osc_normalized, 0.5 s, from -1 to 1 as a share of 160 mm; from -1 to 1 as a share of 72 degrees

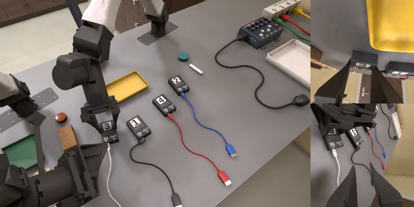R 399 -212 110, 10 82 -56, 35 50 79, 32. L 313 -151 20, 60 -28 -75, 42 91 -1, 44. Camera 617 -242 535, -43 40 -81, 69 73 0

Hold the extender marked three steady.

[0.000, 0.000, 0.000, 0.000, 0.000, 0.000, 0.16, -0.022, -0.005, 0.150, -0.052, 0.081, 0.017, 0.09]
